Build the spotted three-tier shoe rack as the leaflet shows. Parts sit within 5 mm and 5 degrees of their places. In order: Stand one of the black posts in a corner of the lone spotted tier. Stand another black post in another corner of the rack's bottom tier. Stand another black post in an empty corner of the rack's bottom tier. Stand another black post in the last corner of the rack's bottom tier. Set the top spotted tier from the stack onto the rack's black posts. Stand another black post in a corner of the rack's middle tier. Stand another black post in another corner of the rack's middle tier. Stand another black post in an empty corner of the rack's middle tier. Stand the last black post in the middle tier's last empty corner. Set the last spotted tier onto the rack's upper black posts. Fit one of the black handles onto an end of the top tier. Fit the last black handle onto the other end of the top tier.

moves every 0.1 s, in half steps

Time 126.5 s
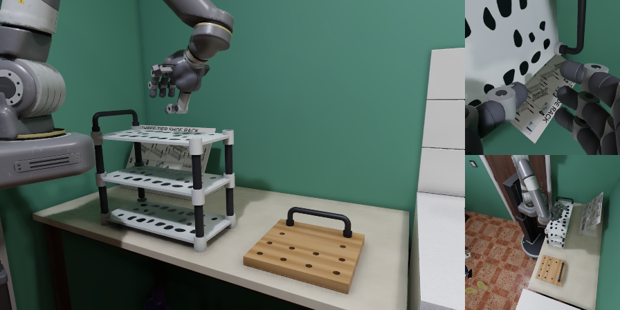C511 R455506481447557563463418544031t500471676i530527678m500526678r470526678e417404422

R595516460496534499500
R595520460497534497500
R593524461495534496500
R591530460494536498500
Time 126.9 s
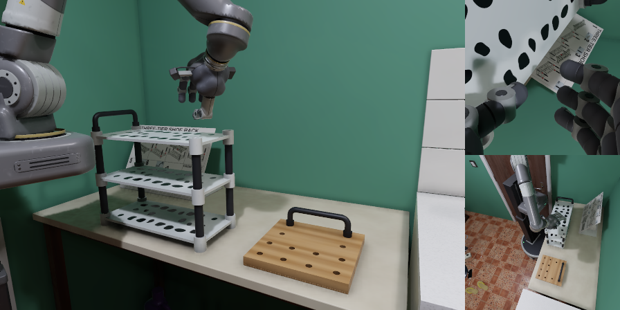C511 R477511472465559573475420554031t500471676i530527678m500526678r470526678e425406419

R591536460496536499500e538516477
R590540462497534497500
R586544463497534497500
R583550464496534499500
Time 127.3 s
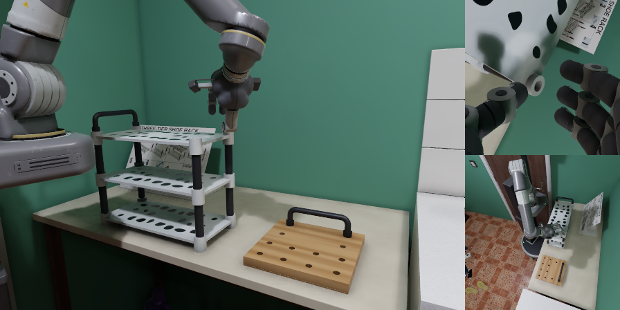C511 R497520463486561578490421560031t500471676i530527678m500526678r470526678e434411415

R581556465498532499500
R581560463498532499500
R576564466496532499500
R573566469497532497500
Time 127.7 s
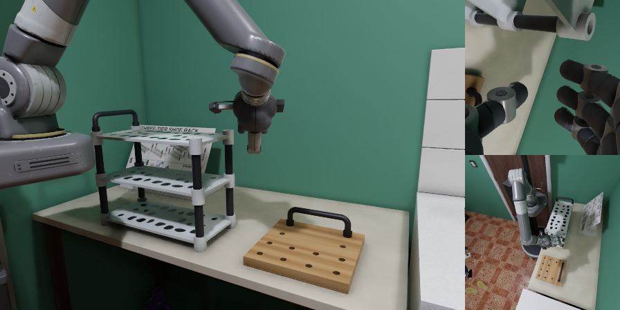C511 R516533455504562578505422562031t500471676i530527678m500526678r470526678e446418411

R570570470497530497500
R570572470498528499500
R570576472498528499500
R568578476498528499500
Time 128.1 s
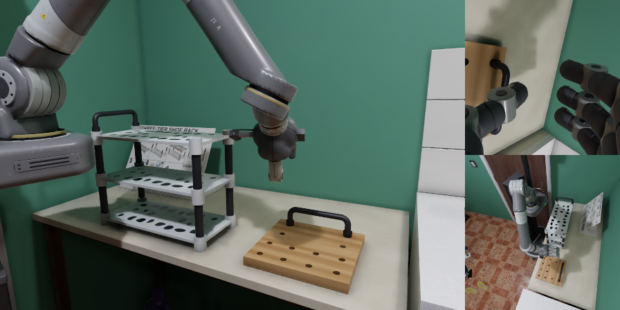C511 R532549447520563575518423561031t500471676i530527678m500526678r470526678e457428408

R564580481496526499500e548554485
R563582484496524499500
R560582492498522499500
R554578503498518499500
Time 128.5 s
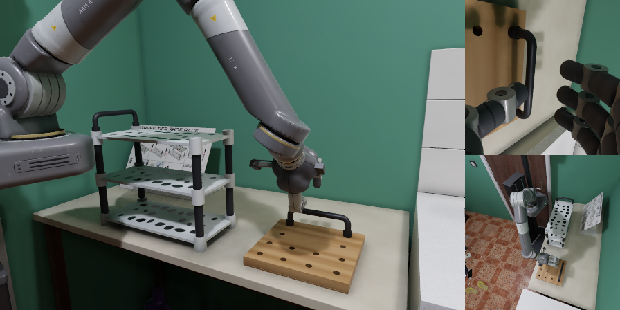C511 R546567443533564569529423558031t500471676i530527678m500526678r470526678e468441405

R538558512499514497500
R522534516
R508514513
hold
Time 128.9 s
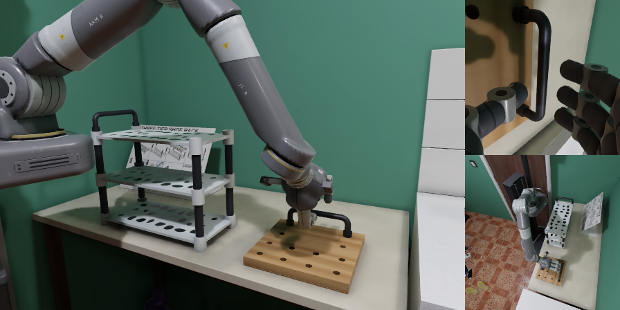C511 R552576445537564567531423556031t500471676i530527678m500526678r470526678e473449406

hold
hold
hold
hold
R501502503
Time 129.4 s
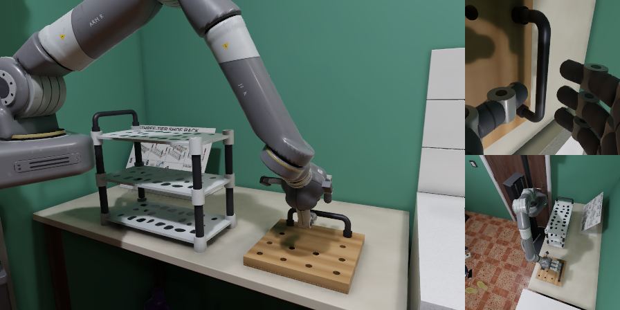C511 R552576445538564567531423556031t500471676i530527678m500526678r470526678e473448406

hold
hold
hold
R504506506
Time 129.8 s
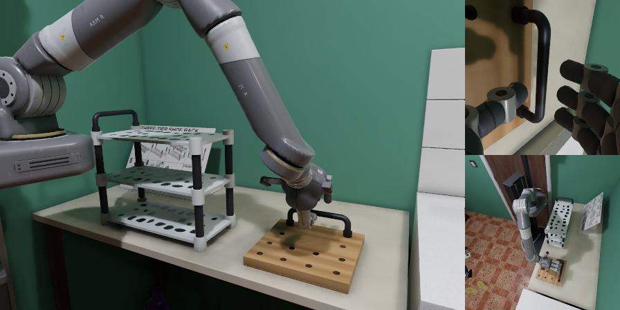C511 R553576445538564567531423556031t500471676i530527678m500526678r470526678e474449406

R510514514
R515524524
R517530529t500505500i500497500m500496500r500496500
R516524527t500513500i500489500m500488500r500488500
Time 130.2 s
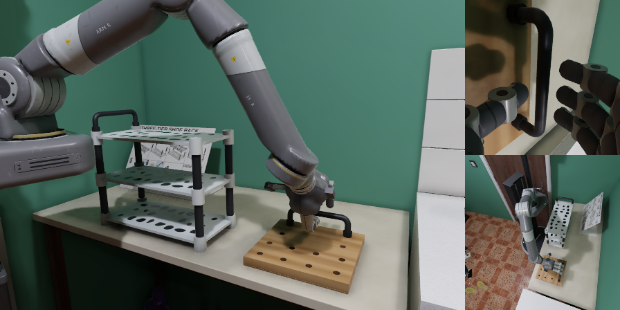C511 R556581450537564567531423556030t500472676i530526678m500526678r470526678e477453408

R510516519i500489500
R505508510t500506500i500490500m500495500r500495500
Ri500495500
R498502499499500502500t500504498i500500499m500497499r500497499
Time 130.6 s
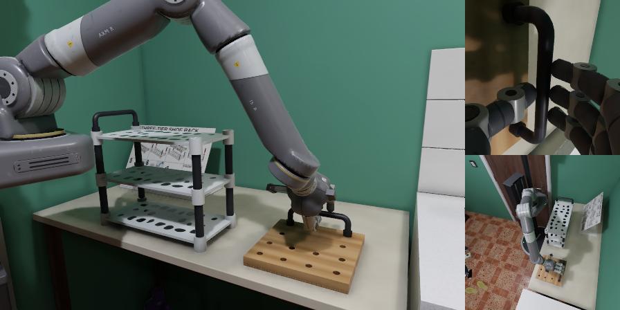C511 R557583453537564567532423556013t500481676i530517679m500518678r470518678e478456409

Rt500509496i500497498m500494498r500494498
R500502500t500513494i500495497m500492497r500492497
Rt500512495i500494498
R500500500t500513495i500494498r500492497
R500492500t500514495m500492498
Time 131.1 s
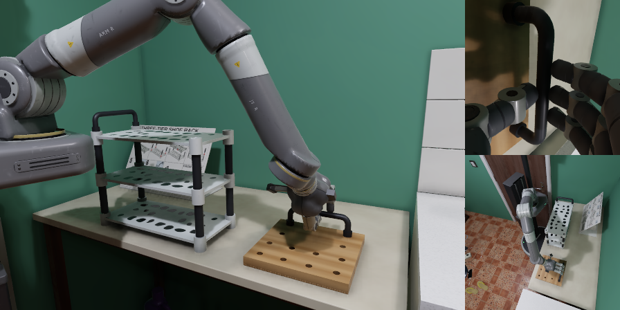C511 R557583453537565567532424556010t500483675i530517677m500516678r470516678e478456410

R500480500i500494498m500492497r500492497
R500470500
R497462501500502500500
R484450503500506500500t500513495
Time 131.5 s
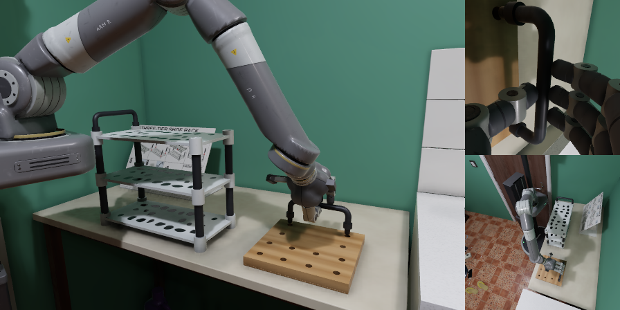C511 R557576453538565566533424556010t500483676i530517678m500516678r470516678e475451410

R469438504500510500500
R451428506500518500500t500512495m500493498r500493498
R438422507500524500500
R429420509500528500500
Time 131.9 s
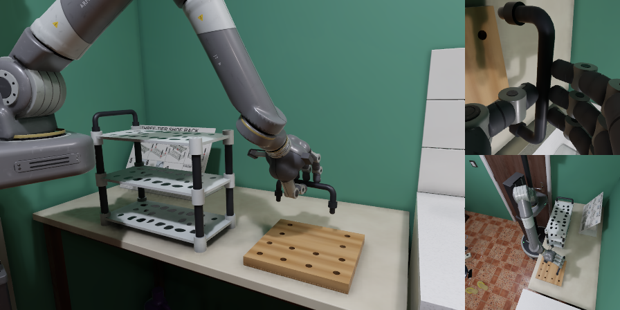C511 R545560454548565559541424550010t500483676i530517678m500517678r470516678e463433412

R429422509500530500500t500511495
R433424508500532500500
R436422507500534500500
R442424507500534500500
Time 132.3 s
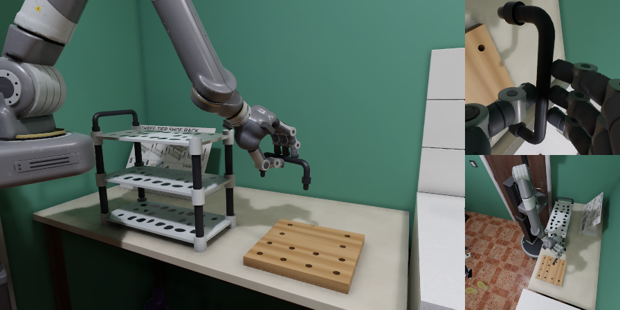C511 R532544455560564547551423540010t500483675i530517678m500516678r470516678e441414419

R449430505500534500500
R460438505500534500500
R471444504500532500500
R480454503500526500500
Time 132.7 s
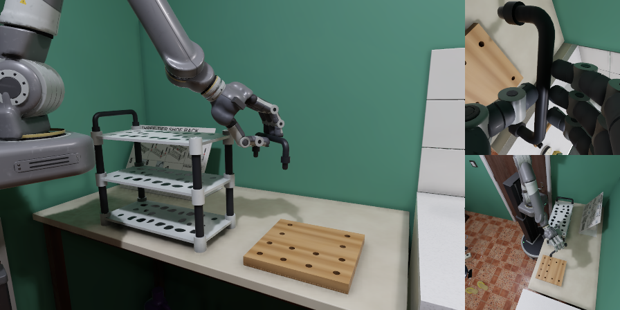C511 R522529456571564528560423524010t500483675i530517678m500516678r470516678e419404425

R484464503500522500500
R489472502500520500500
R490476503500518500500
R491480501500514500500
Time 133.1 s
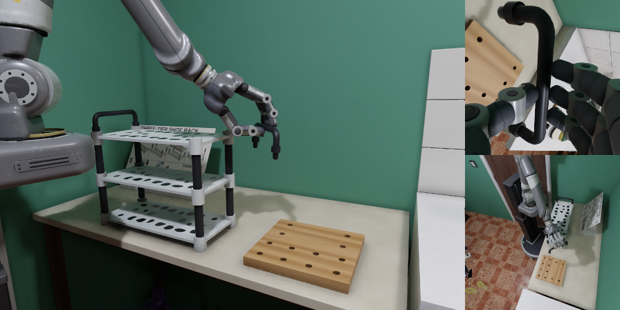C511 R519523456574564518563423515010t500483675i530517678m500516678r470516678e408402426

R492482499500514500500
R494484500500514500500
R491486501500512500500
R491488501500512500500
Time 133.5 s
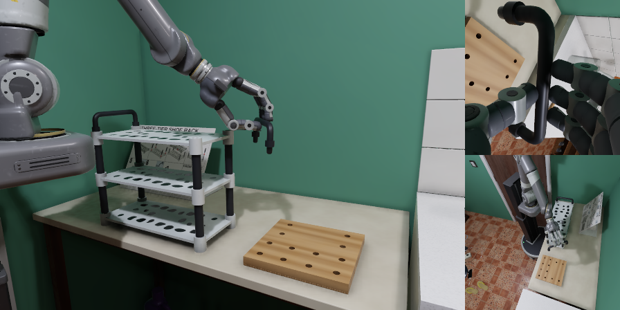C511 R517520456576564512564423509010t500483675i530517678m500516678r470516678e403401426

R491488501500512500500
R490486503500514500500
R487486502500514500500
R485484501500516500500
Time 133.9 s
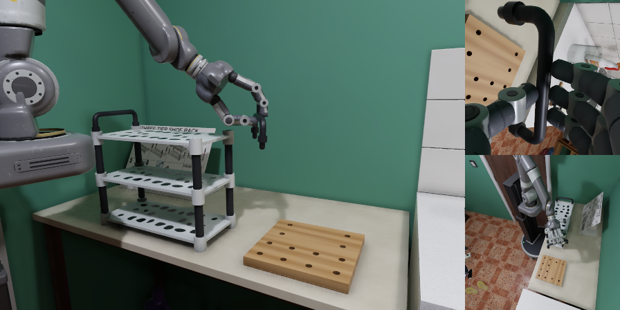C511 R515516456577564503564423502010t500483675i530517678m500516678r470516678e400401425

R482484502500518500500
R477484505500520500500
R470482506500522500500
R464480506499526502500
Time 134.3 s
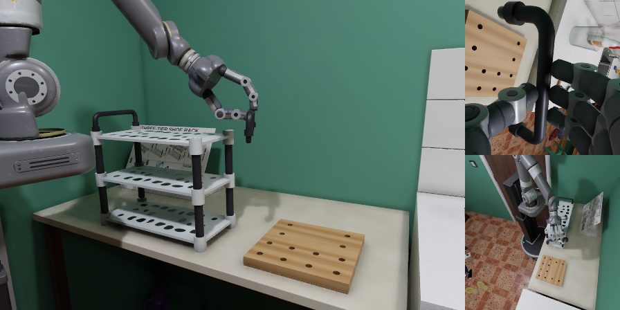C511 R509512457576564491564423491010t500483675i530517678m500516678r470516678e396400424

R455480507499530502500
R443480509500532500500
R432478512500534500500
R428482512499532502500
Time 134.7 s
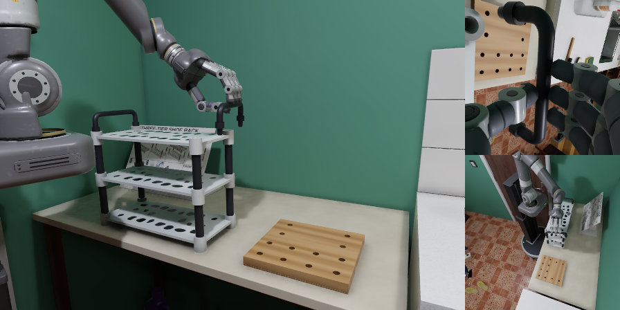C511 R495507459572565473560424476010t500483675i530517678m500516678r470516678e392400423

R434488512499530502500
R452496508498522499500
R471504504498514499500
R487506502
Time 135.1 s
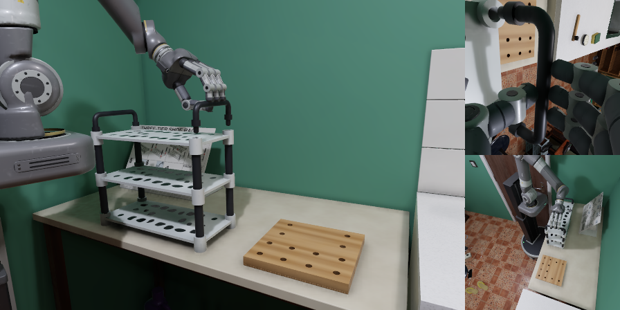C511 R485507460567564463556423469010t500483675i530517678m500516678r470516678e392400424

R497502501
R500500500499502502500
hold
hold
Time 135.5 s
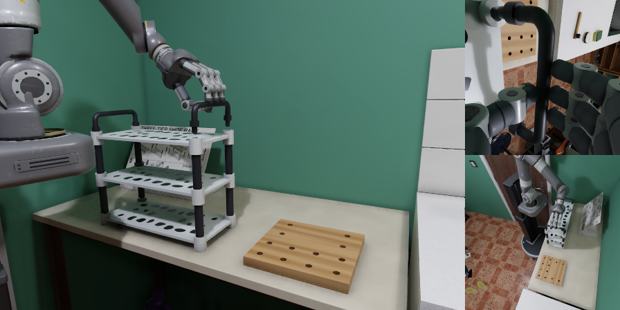C511 R485507460566565462557424468010t500483675i530517678m500516678r470516678e393400425

hold
hold
hold
R503500499
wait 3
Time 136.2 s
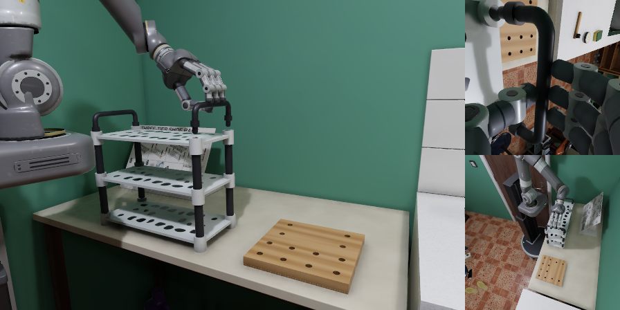C511 R485507460566565462557424468010t500483675i530517678m500516678r470516678e393400425

R496504499498500495500t500511496m500492497
R496512501496498492500
R497522501498498495500
R498528499
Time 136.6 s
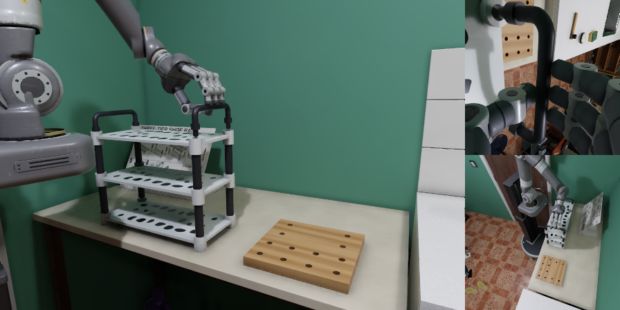C511 R485510460569562462554421470010t500483676i530517678m500516678r470516678e395400427

R500526500
R500522500
R498514499
hold
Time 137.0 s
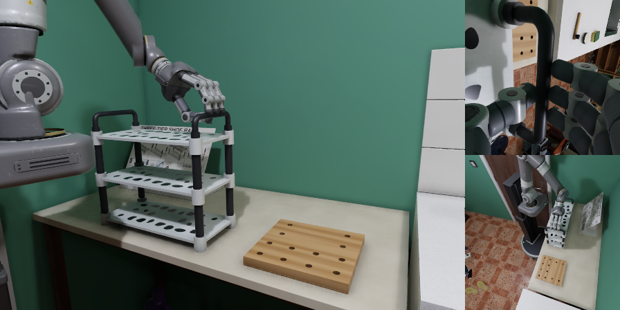C511 R485514460569561462554421470010t500483676i530516678m500516678r470516678e398401430

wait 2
R502500501t500508497i500496499m500494498r500495498
Rt500503499i500499499m500498499r500498499
Rt500499500i500501500m500501500r500501500
Rt500498500i500502500m500502500r500502500
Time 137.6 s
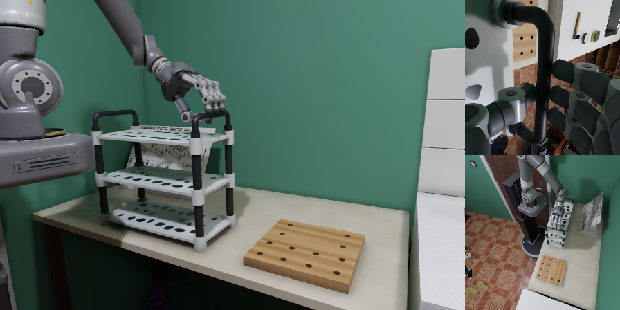C511 R485514460569562462554421470013t500481676i530518678m500518678r470518678e398401430

Rt500497500i500503500m500503500r500503500
Rt500496500i500504500m500504500r500504500
Rt500490500i500508500m500508500r500508500
R498498499t500492500i500506500
R490490503t500494500
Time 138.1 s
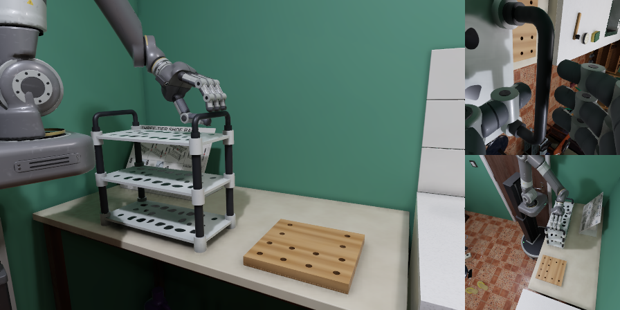C511 R485514460569562462554421470027t500474676i530525678m500525678r470525678e398401430

R481482510t500496500i500503500m500503500r500503500
R471468517t500489500i500510500m500510500r500510500
R463454521t500482500i500518500m500518500r500518500
R458446523t500483500i500517500m500517500r500517500
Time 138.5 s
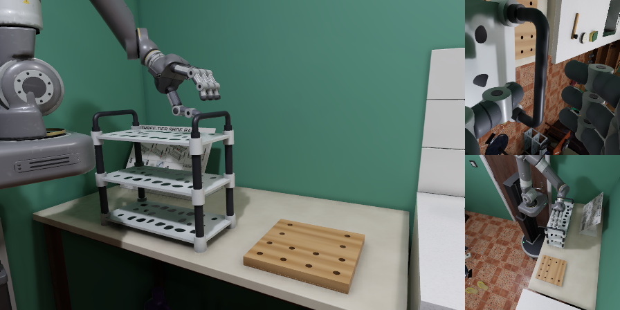C511 R480509463569562462554421470041t500467676i530531678m500532678r470532678e392400426

R458444523
R469456516
R481472510
R494488504
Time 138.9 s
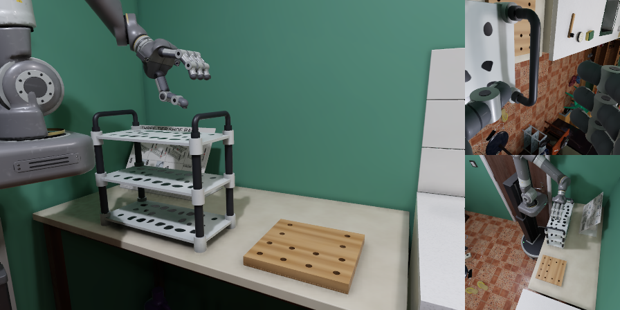C511 R471498467569562462554421470069t500453676i530545678m500545678r470545678e386400420

R499496502
hold
hold
hold
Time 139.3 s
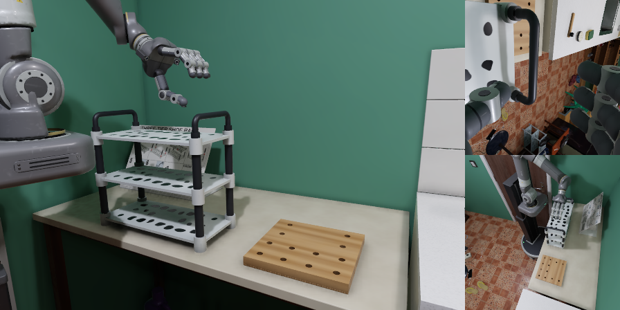C511 R471497468569562462554421470069t500453676i530545678m500546678r470546678e386400420

hold
hold
hold
hold
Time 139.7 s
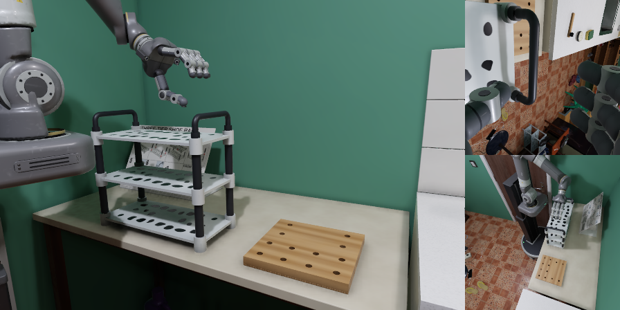C511 R471497468569562462554421470069t500453676i530545678m500546678r470546678e386400420

hold
hold
hold
hold
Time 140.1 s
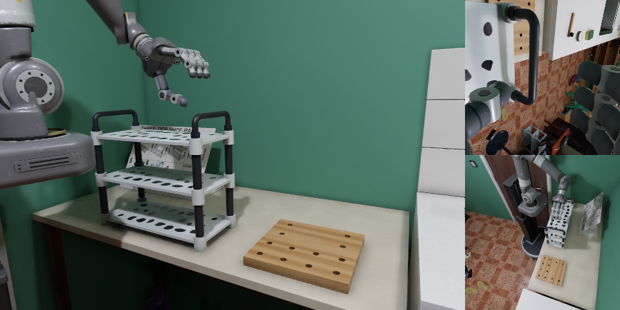C511 R471497468569562462554421470069t500453676i530545678m500546678r470546678e386400420

done
